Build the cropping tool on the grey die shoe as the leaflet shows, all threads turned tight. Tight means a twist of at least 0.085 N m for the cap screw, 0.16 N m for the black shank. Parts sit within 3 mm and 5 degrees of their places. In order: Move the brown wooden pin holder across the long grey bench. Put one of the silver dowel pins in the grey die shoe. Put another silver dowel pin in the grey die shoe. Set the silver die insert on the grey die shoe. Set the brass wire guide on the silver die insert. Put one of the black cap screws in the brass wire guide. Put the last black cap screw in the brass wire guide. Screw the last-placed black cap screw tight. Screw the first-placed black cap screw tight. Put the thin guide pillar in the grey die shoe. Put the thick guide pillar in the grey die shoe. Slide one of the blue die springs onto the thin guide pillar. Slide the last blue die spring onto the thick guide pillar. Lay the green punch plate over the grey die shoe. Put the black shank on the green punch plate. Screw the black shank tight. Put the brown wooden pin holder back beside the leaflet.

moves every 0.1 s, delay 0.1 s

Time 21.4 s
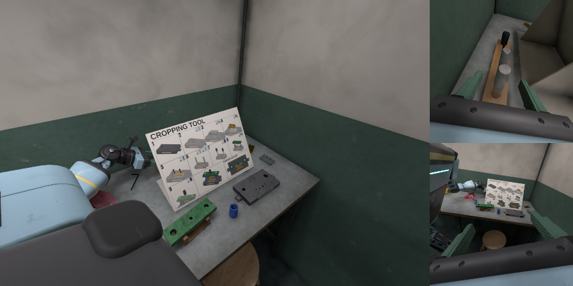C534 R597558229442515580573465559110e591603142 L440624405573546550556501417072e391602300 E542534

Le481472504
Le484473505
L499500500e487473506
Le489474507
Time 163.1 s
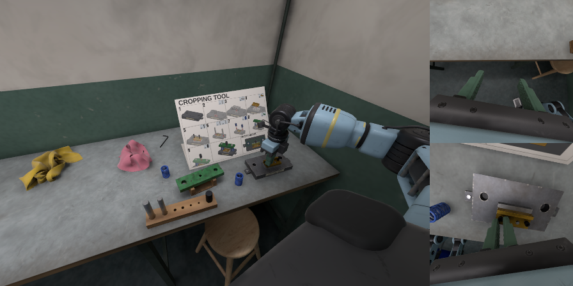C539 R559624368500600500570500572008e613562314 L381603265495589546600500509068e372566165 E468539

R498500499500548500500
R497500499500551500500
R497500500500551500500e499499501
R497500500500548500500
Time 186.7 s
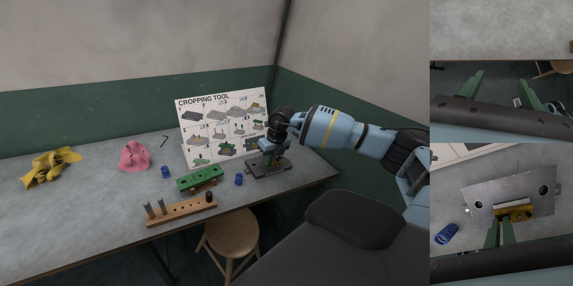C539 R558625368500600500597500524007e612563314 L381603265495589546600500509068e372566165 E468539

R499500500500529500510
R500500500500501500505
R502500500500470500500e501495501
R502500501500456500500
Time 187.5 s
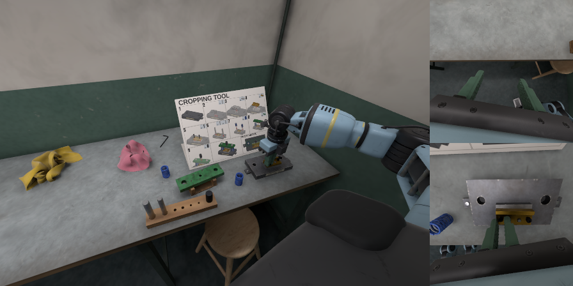C539 R559625368500600500582500557012e612562314 L381602265495589546600500509068e372565165 E468539

R499500499500518500500
R499500499500533500500
R498500499500535500500
R498500499500535500500
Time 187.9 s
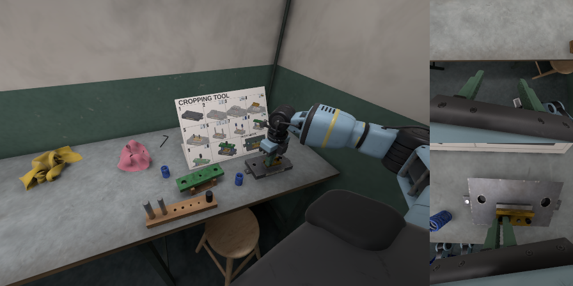C539 R559625368500600499587500549007e612562314 L381602265495589546600500509068e372565165 E468539

R498500500500535500500
R498500500500535500500
R499500500500530500510
R500500500500501500505
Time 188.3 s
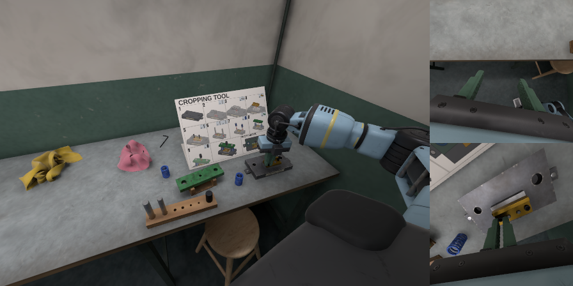C539 R558625367500600499600500492007e612563314 L381602265495589546600500509068e372565165 E468539

R502500500500470500500
R502500501500455500500
R502500501500453500500e501495500
R502500501500453500500
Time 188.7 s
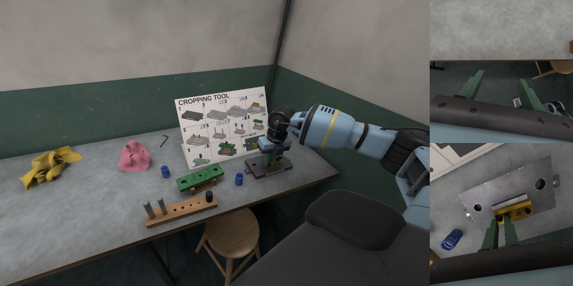C539 R558625368500600499597500525012e612563314 L381602265495589546600500509068e372565165 E468539

R502500501500459500487
R501500500500487500500
R499500499500518500500
R498500499500533500500
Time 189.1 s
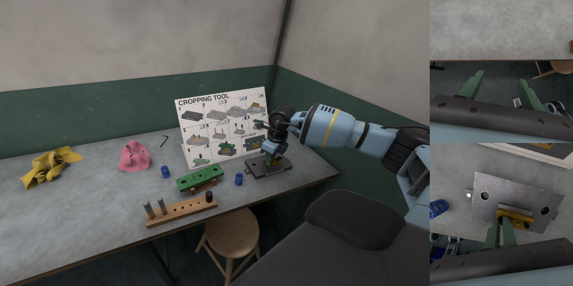C539 R559625368500600500573500568008e612562314 L381603265495589546600500509068e372566165 E468539

R498500499500535500500
R498500499500535500500
R498500500500535500500
R498500500500536500500
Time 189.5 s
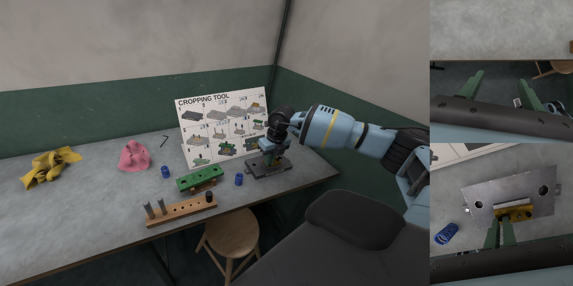C539 R558625368500600499598500518007e612563314 L381603265495589546600500509068e372566165 E468539

R498500500501532500510
R501500500500489500505
hold
R501500500
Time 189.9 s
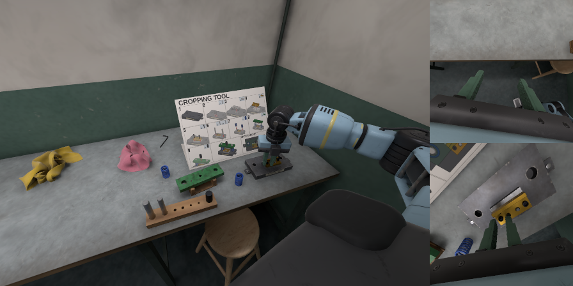C539 R558625368500600500600500500015e612564314 L381603265495589546600500509068e372566165 E468539

hold
hold
R500500501500489500500
R500500501500479500500
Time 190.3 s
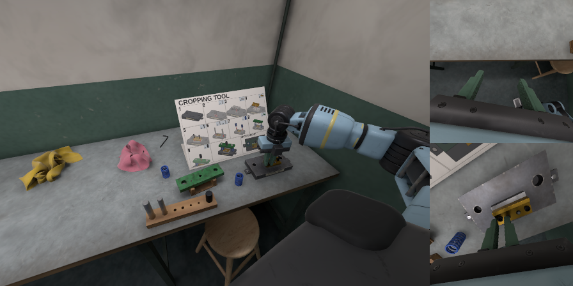C539 R558625368500600499599500514012e612564314 L381603265495589546600500509068e372566165 E468539

R500500501500484500500
R500500500500495500487
R500500500500503500500
R499500500500508500500
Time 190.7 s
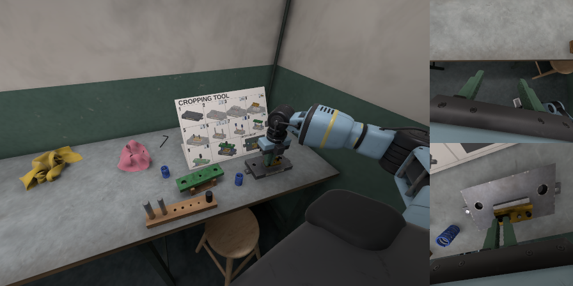C539 R558625368500600499596500527008e612564314 L381603265495589546600500509068e372566165 E468539

R499500500500512500500
R499500500500514500500
R499500499500509500500
hold
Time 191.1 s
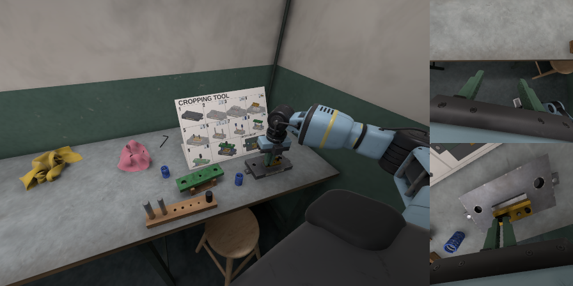C539 R558625368500600499600500510008e612564314 L381603265495589546600500509068e372566165 E468539

hold
R500500499500505500500
R499500499500509501500
R499500499500506500500
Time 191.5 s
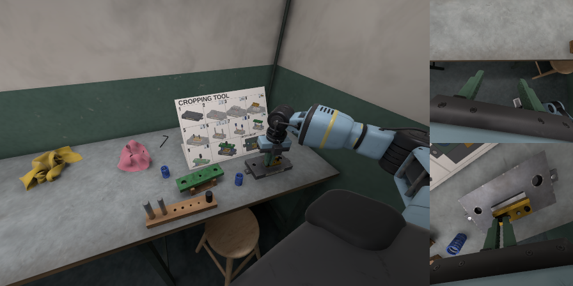C539 R558625368500600500600500502007e612564314 L381603265495589546600500509068e372566165 E468539

R500500500500502500500
hold
hold
R499500500500508500500
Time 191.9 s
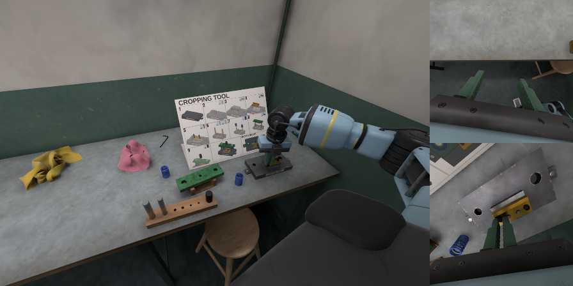C539 R558625368500600500600500501007e612564314 L381603265495589546600500509068e372566165 E468539

R499500499500514500500
R499500499500511500500
hold
hold
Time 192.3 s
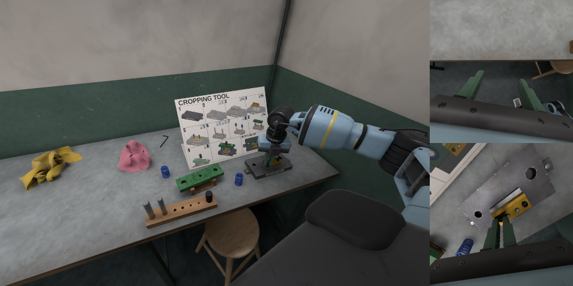C539 R558625368500600500599500487008e612564314 L381603265495589546600500509068e372566165 E468539

R500500500500501500510
R500500500500501500505
hold
R500500500
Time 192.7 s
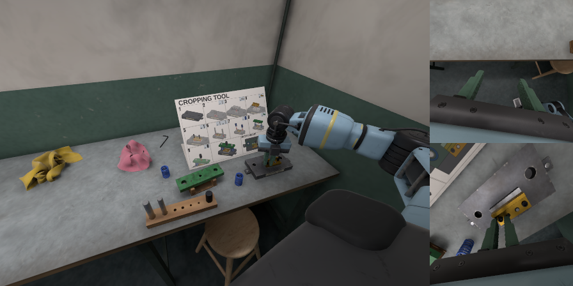C539 R558625368500600500599500486013e612564314 L381603265495589546600500509068e372566165 E468539

R500499500500499500503
R502492501500497500500
R506485502500495500500
R514488504500488500500
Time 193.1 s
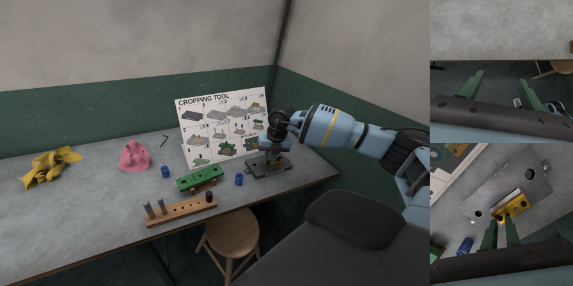C539 R559622368500600500600500490016e612563314 L381603265495589546600500509068e372566165 E468539

R520495505499481500500
R523499506499478500500
R522500506500479500500
R517504505500484500500
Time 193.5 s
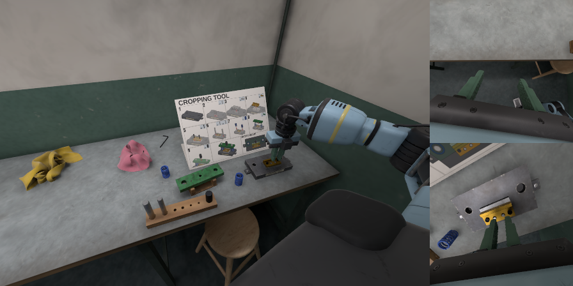C539 R567620370500600499599500517016e615561312 L381603265495589546600500509068e372566165 E468539

R511508503500490500500
R505507502500495500500
hold
hold
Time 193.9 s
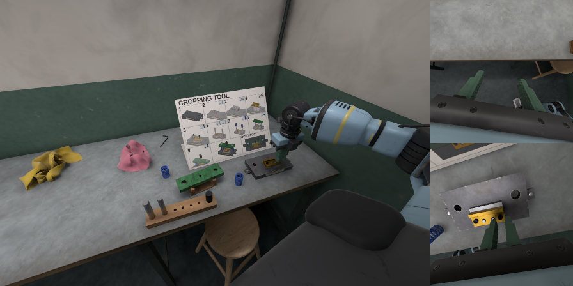C539 R571622371500600499595501530016e617560310 L381603265495589546600500509068e372566165 E468539

hold
R500501500
R499503500
R499505500
R500505501
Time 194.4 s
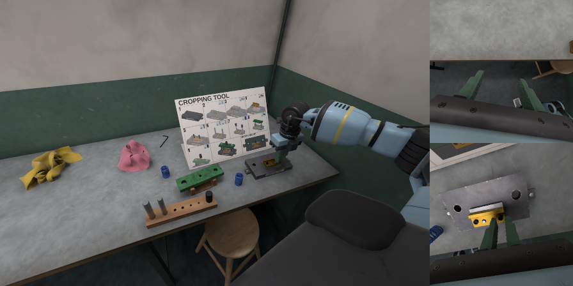C539 R571623371500600499595500530016e616560311 L381603265495589546600500509068e372566165 E468539

R500504501
R500504500
hold
hold
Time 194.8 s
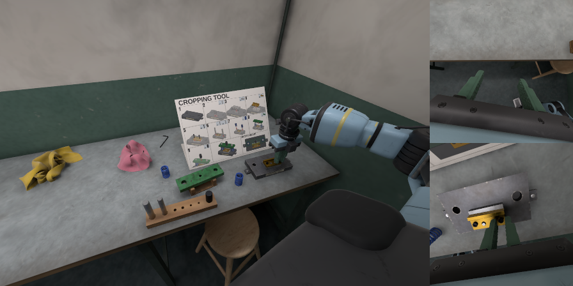C539 R571625372500600500595500530016e616561311 L381603265495589546600500509068e372566165 E468539

R501498500500489500497
R502496500500478500500
R502496501500474500500
R502498501500474500500
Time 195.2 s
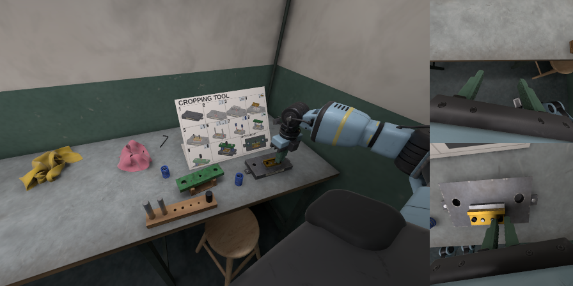C539 R571624371500600500587500549013e616561310 L381603265495589546600500509068e372566165 E468539

R501499501500474500500
R501500501500480500487
R499500500500507500500
R498500499500535500500e500496501
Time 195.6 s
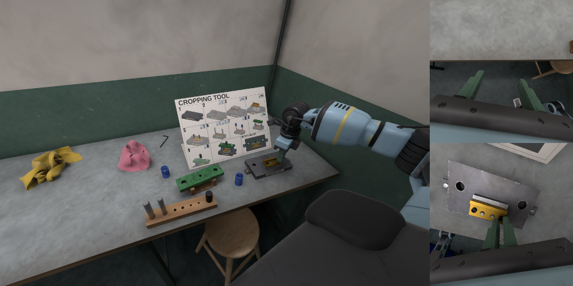C539 R572624372500600500573500568008e616560311 L381603265495589546600500509068e372566165 E468539

R497500499500548500500
R497500499500551500500
R497500500500551500500
R497500500500544500510
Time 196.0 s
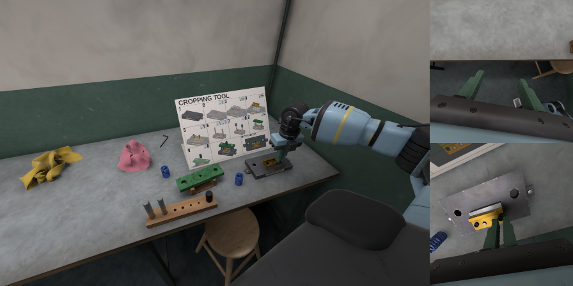C539 R571623371500600499599500510008e616560311 L381603265495589546600500509068e372566165 E468539

R499500500501508500505
R502501500500470500500
R503501500500453500500
R503500501500449500500
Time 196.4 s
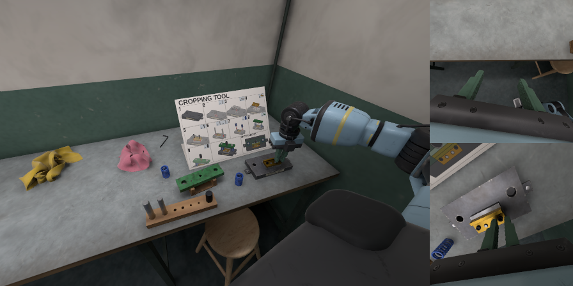C539 R571624371500600500599500515013e616560311 L381603265495589546600500509068e372566165 E468539

R503500502500449500500
R502500502500456500487
R500500500500492500500
R499500498500530500500
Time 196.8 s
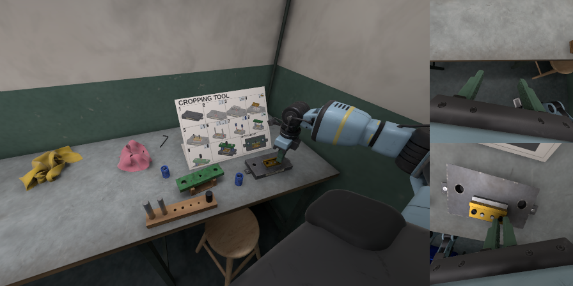C539 R571624372500600500574500568008e616560310 L381603265495589546600500509068e372566165 E468539

R498500498500547500500
R497500498500551500500
R497500499500552500500
R497500500500544500510
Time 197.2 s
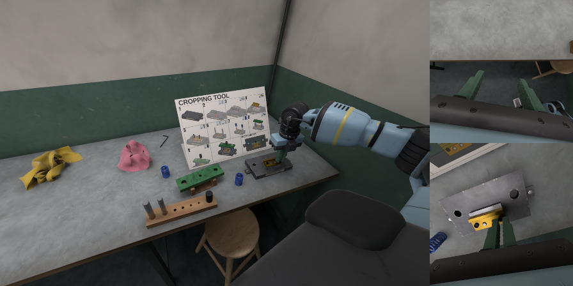C539 R570624371500600500600500500007e616561310 L381603265495589546600500509068e372566165 E468539

R499500500500508500505e500498500
R502500500500470500500
R503500500500452500500
R503500500500449500500
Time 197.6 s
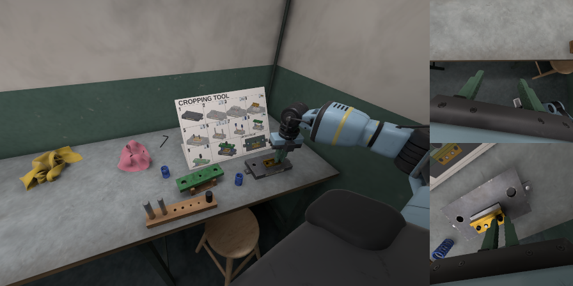C539 R571624371500600500599500514012e616560311 L381603265495589546600500509068e372566165 E468539

R503499502500449500500
R502500502500456500487
R500500500500491500500
R498500499500530500500
